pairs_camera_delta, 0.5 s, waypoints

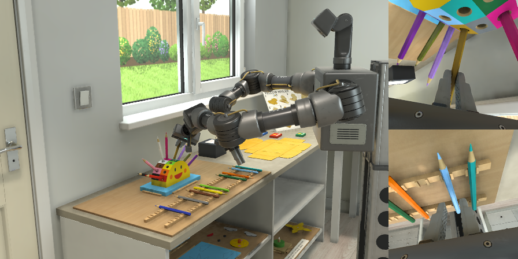R 215 149 1967, 43 90 -10, 55 -18 81, 22. L -66 64 1887, -32 44 84, -92 -35 -17, 9. Base. Camera 614, -2 -98 -20

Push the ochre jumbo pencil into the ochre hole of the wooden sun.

R: position x=+5 y=+28 z=+3 | L: position x=-9 y=+27 z=-9 rotation rx=-0.2 ry=+0.1 rz=+0.0 grip=-9 | base forward=+0 left=+0 turn_left=+0.0
